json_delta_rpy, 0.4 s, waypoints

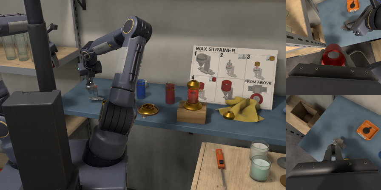R 529 -27 132, 49 19 -85, 35 -94 0, 11. L 438 122 265, 41 -9 -91, -59 -78 -19, 58. Base. Camera -870 -295 681, 91 -1 -42, -2 -100 -3

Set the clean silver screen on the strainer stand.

{"right": {"position": {"x": -0.1, "y": 0.3, "z": 0.2}, "rotation": {"roll": 0.0, "pitch": -0.1, "yaw": 0.0}, "grip": 0.24}, "left": {"position": {"x": 0.0, "y": -0.1, "z": 0.3}, "grip": 0.44}}
